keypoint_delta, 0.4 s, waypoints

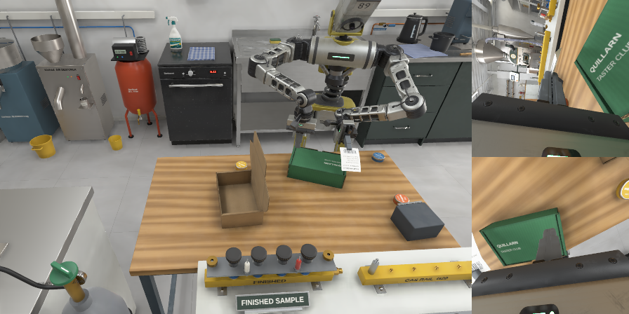R 264 700 1008, -1 100 -3, -95 0 32, 0. L 485 724 1014, -10 21 -97, 3 98 21, 0. Base. Camera 883, 0 61 80, 100 -1 0

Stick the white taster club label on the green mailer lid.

R500500500504501499495501502 L395504572453512515450513514 B500500500
